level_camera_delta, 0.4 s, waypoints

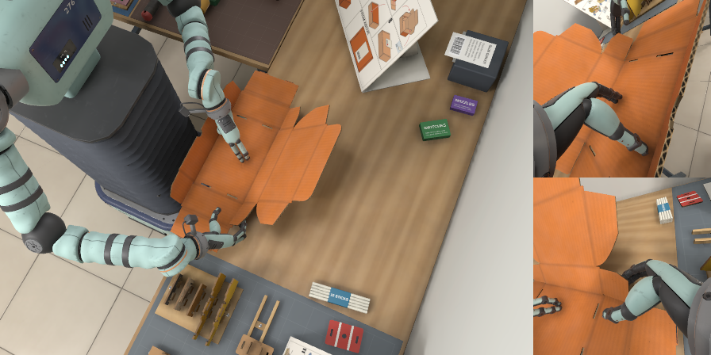R -199 1159 317, 13 52 84, 82 42 -39, 54, tips 12 6 104, 18 73 105, 3 72 105. L -202 1198 529, 0 100 0, -57 1 82, 81, tips 13 11 103, 18 -88 105, 4 -90 105. Base. Camera 1212, -9 94 34, 100 9 0

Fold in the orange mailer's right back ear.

R475481557497499498499t500499500i500499500m500500500 L499506500502500502500t500500500i500499500m501504501 B500500500
